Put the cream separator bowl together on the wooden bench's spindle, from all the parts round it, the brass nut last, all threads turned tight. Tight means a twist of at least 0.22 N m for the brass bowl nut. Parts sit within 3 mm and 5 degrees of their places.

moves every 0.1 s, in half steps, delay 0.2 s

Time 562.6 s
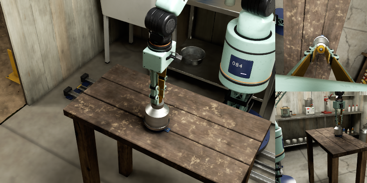C539 R517737534500600500437500422036e579575597

R500500502500578500500
R502500502500580500500
R502500502500580500500
R502500502500580500500
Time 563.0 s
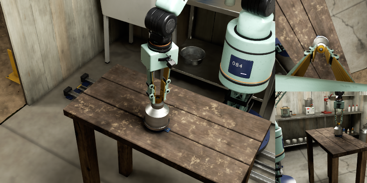C539 R517737534500600500404500472036e579575598

R502500502500580500500
R502500502500580500500
R502500502500580500500
R502500502500580500500
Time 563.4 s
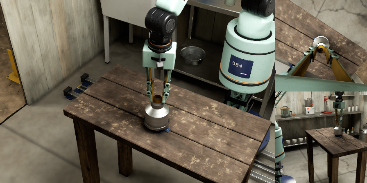C539 R517737534500600500405500532036e579574598

R502500500500580500500
R502500500500580500500
R502500500500580498500
R502500500500580498500
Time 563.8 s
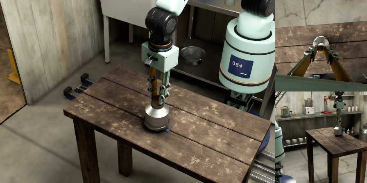C539 R517737534499600500441500581036e579574598

R502500500500580500500
R502500500500580500500
R502500500500580498500
R502500500500580498500
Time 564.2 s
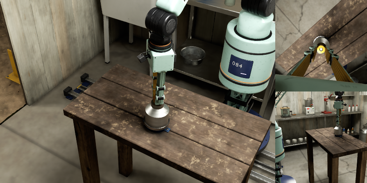C539 R518737534499600500498500600036e579574597

R502500500500580498500
R502500500500580500500
R502500500500580500500
R502500498500580500500
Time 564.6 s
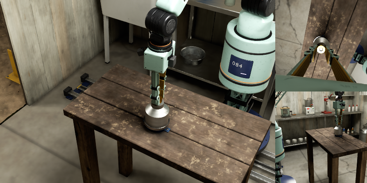C539 R517737533500600500549500587036e579575597

R502500498498580498500
R502500498498580498500
R500500498500578500500
R500500498500580500500
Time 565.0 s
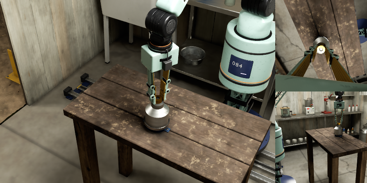C539 R517737533500600500590500543036e579575597

R500500498500580500500
R500500498498580500500
R500500498498570500500
R500500498498538500500
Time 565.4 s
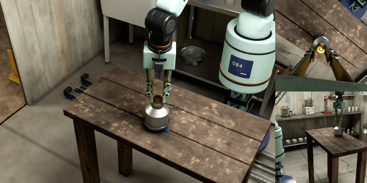C539 R517737533500600501599500484036e579575597

hold
R500500498500500500500
hold
hold
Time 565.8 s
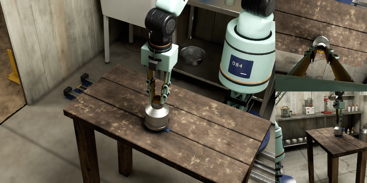C539 R517738533500600500588500453036e579575597

R500502498500500500510
R500502498500500500509
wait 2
R500498500500488500500
R500500500500458500500
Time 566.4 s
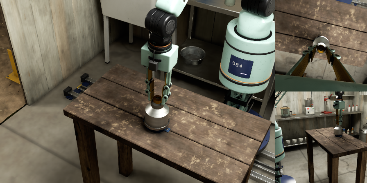C539 R517738533500600500588500453045e579575597

R500500502500432500500
R500500502500422500500
R500500500500420498500
R500500500500420498500
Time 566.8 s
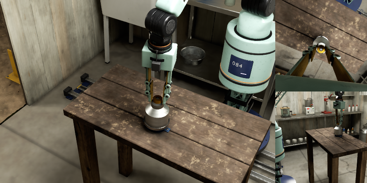C539 R517738533500600500599500487045e579575597

R500500500500420500500
R502498502500420500500
R500500500500420500500
R500500500500420500500
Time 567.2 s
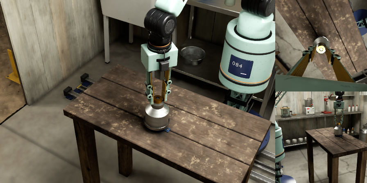C539 R517738533500600500588500547045e579575597

R500500500500422500500
R500500500500422500500
R500500500500420500500
R500500500500420500500
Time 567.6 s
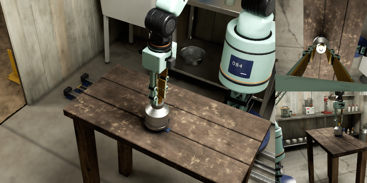C539 R517738533500600500546500589045e579575597

R500500500500420500500
R500500500500420500500
R500500500500420500500
R500500500500420500500
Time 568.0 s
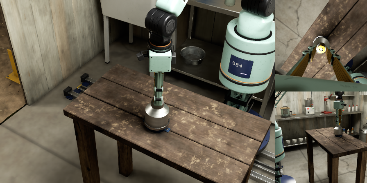C539 R517738533500600500494500600045e579575597

R500500500500422500500
R500500502500422500500
R500500500500420500500
R500500500500420500500
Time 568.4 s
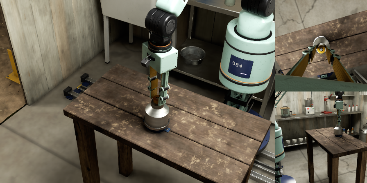C539 R517738533500600500438500579045e579575597

R500500500500420500500
R500500500500420500500
R500500500500420500500
R500500500500422500500
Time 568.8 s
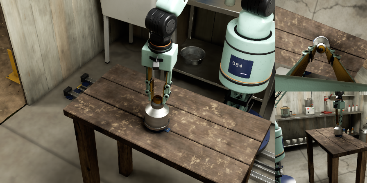C539 R517738533500600500404500529045e579575597

R500498500500420500500
R500500500500420500500
R500500500500420500500
R500500500500422500500
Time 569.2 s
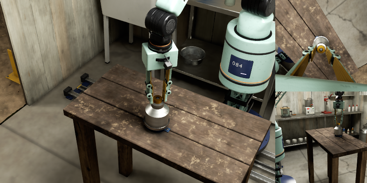C539 R517737533500600500408500462045e579575597

R500500500500420500500
R500500500500420500500
R500500500500420500500
R500500500500420500500
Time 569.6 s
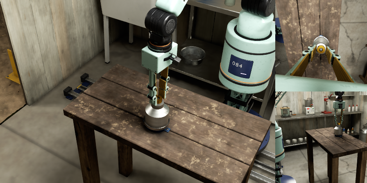C539 R517737533500600500446500416045e579575597

R500500500500420500500
R500500500500420500500
R500500500500422500500
R500500500500420500500
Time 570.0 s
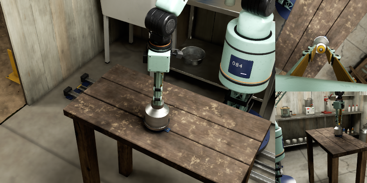C539 R517738533500600500504500400045e579575597

R500500500500436500500
R500500500500468500500
hold
hold
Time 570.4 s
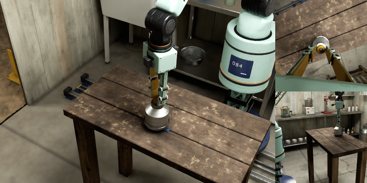C539 R517738533500600500553500415045e579575597

R500500500500502500478
hold
hold
hold
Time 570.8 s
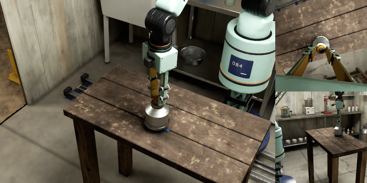C539 R517737533500600500553500415045e579575597

R500500500500504500500
R500500500500530500500
R500500500500562500500
R500500500500578500500
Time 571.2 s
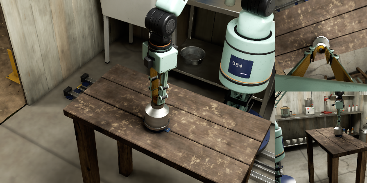C539 R517737534500600500550500413036e579575597

R500500500500578500500
R500500500500580500500
R500500500500580500500
R500500500500580500500
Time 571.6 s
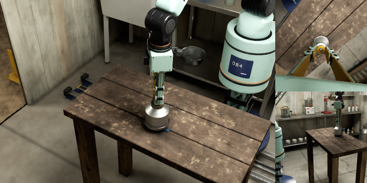C539 R517738534500600500502500400036e579575597

R500500500500578500500
R500500500500580500500
R500500500500580500500
R500500500500580500500
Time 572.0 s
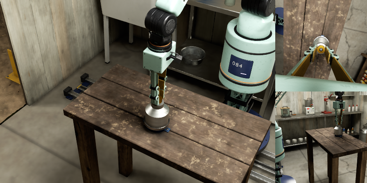C539 R517738533500600500445500417036e579575597

R500500500500580500500
R500500500500580500500
R500500500500578500500
R500500500500580500500
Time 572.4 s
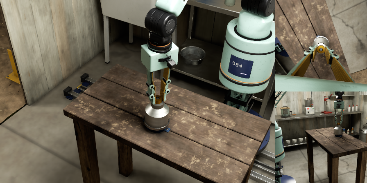C539 R517738533500600500407500464036e579575597

R500500500500580500500
R500500500500580500500
R500500500500580500500
R500500500500580500500
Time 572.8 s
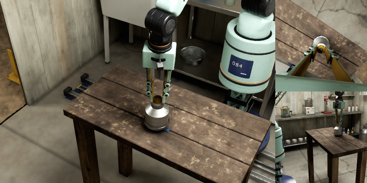C539 R517738533500600500405500531036e579575597

R500500500500578500500
R502500500500578500500
R502500500500580500500
R500500500500582500500
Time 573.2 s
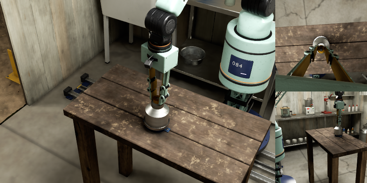C539 R517738533500600500439500579036e579575597

R500500500500580500500
R500500500500580500500
R502500500500580500500
R502500500500580500500
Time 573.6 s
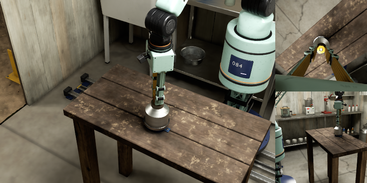C539 R517738534500600500496500600036e579575597

R502500500500580498500
R500500500500580498500
R500500500500580500500
R502500500500580500500
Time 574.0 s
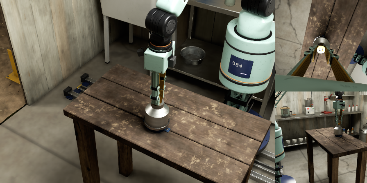C539 R517738534500600500554500584036e579575597

R502500500500580500500
R502500500500580498500
R500500500500578498500
R500500500500580500500
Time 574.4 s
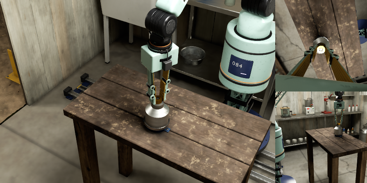C539 R517738534500600500593500538036e579575597

R502500500500580500500
R502500500500580500500
R500500500500572500500
R500500500500542500500
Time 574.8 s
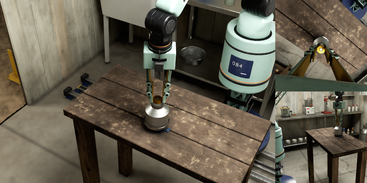C539 R517738534500600500598500478036e579575597

R500500500500514500500
hold
hold
R500500500500500500510
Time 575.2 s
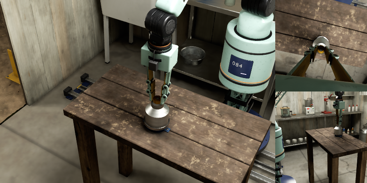C539 R517738534500600500588500453036e579575597

R500500500500500500509
hold
hold
R500500500500492500500
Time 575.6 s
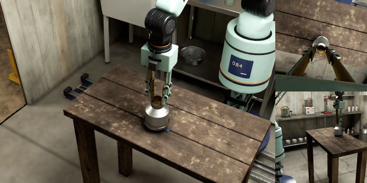C539 R517738534500600500588500453046e579575597

R500500500500462500500
R500500500500434500500
R500500500500422500500
R500500500500420500500
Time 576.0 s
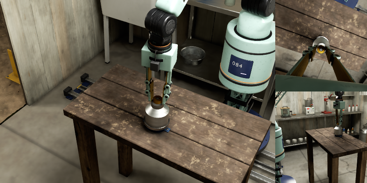C539 R517738534500600500598500478045e579575597

R500500500500420500500
R500500500500420500500
R500500500500420500500
R500500500500420498500
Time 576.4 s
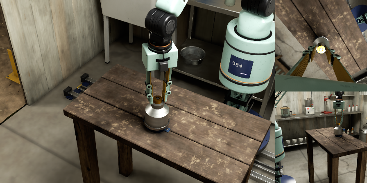C539 R517738534500600500595500531045e579575597

R500500500500422498500
R500500500500422500500
R502500500500420500500
R500500500500420500500
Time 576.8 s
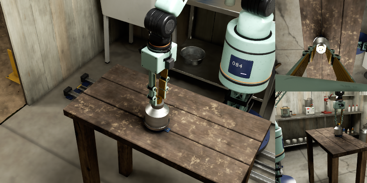C539 R517738534500600500560500580045e578575597

R500500500500420500500
R500500500500420500500
R500500500500420500500
R500500500500420500500
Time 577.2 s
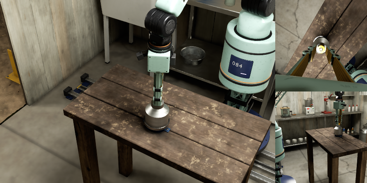C539 R518738534500600500496500600045e579575597

R500500500500420500500
R500500500500422500500
R500500500500422500500
R500500500500420500500
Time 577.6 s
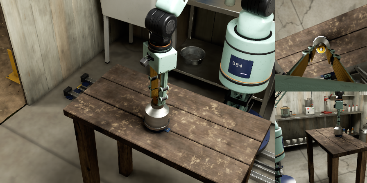C539 R517738533500600500439500580045e579575597

R500500500500420500500
R500500500500420500500
R500500500500420500500
R500500500500420500500
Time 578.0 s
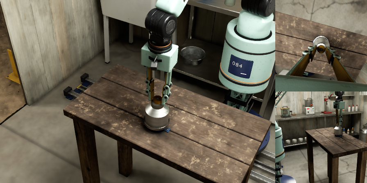C539 R517738533500600500405500531045e579575597

R500500500500420500500
R500500500500422500500
R500500500500422500500
R500500500500420500500
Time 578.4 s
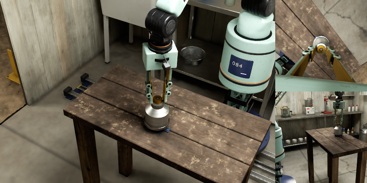C539 R517738533500600500404500471045e579575597

R500498500500420500500
R500500500500420500500
R500500500500420500500
R500500500500420500500
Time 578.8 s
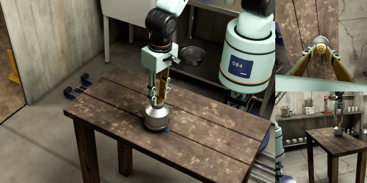C539 R517738533500600500439500421045e579575597

R500500500500420500500
R500500500500422500500
R500500500500422500500
R500500500500420500500
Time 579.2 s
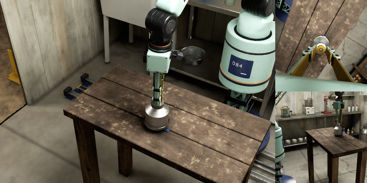C539 R517738533500600500487500401045e579575597

R500500500500420500500
R500500500500434500500
R500500500500464500500
hold
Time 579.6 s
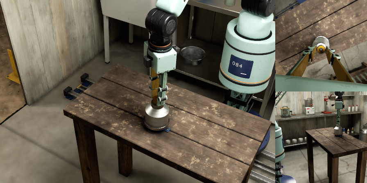C539 R517738533500600500545500411045e579575597

hold
R500500500500502498478
hold
R500500500500500500500
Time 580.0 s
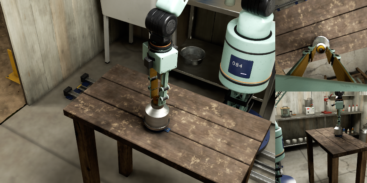C539 R518738533500600500553500415045e579575597

hold
R500500500500502500500
R500500500500528500500
R500500500500560500500
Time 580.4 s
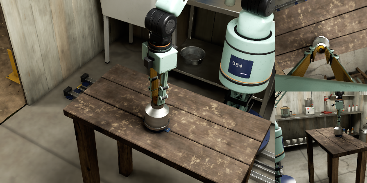C539 R517738534500600500553500415036e578575597

R500500500500576500500
R500500500500580500500
R500500500500580500500
R500500500500580500500
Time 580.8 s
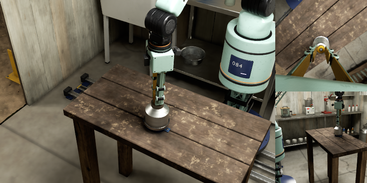C539 R517738534500600500511500401036e579575597

R500500500500580500500
R500500500500580500500
R500500500500578500500
R500500500500580500500
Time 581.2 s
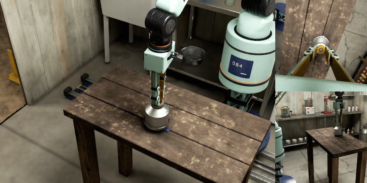C539 R517738534500600500446500416036e579575597

R500500500500580500500
R500500500500580500500
R500500500500580500500
R500500500500580500500
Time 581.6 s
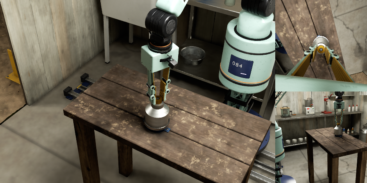C539 R517738533500600500411500455036e579575597

R500500500500580500500
R500500500500578500500
R500500500500578500500
R500500500500580500500
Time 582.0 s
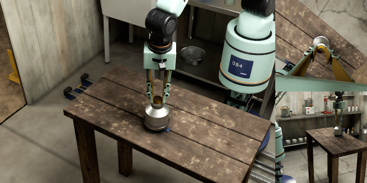C539 R517738533500600500402500522036e579575597

R500500500500580500500
R500500500500580500500
R500500500500580500500
R500500500500580500500
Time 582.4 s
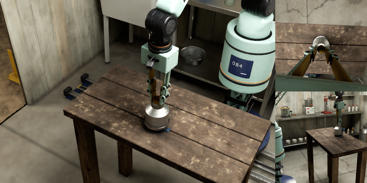C539 R517738533500600500427500568036e579575597

R500500500500580500500
R500500500500580500500
R500500500500580500500
R502500500500580500500
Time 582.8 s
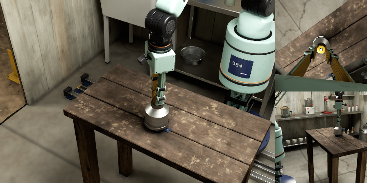C539 R517738533500600500479500598036e579575597

R502500500500580500500
R500500500500580500500
R500500500500580500500
R500500500500580500500
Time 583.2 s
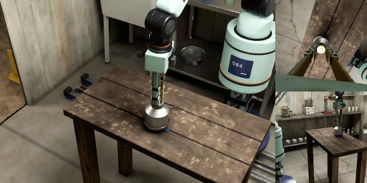C539 R517738533500600500539500592036e578575597

R502500500500580500500
R502500500500580500500
R502500500500580500500
R500500500500580500500
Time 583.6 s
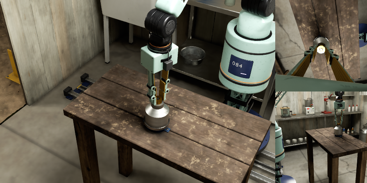C539 R517738534500600500589500546036e578575597

R500500500500580500500
R500500500500578500500
R502500500500580500500
R502500500500574500500
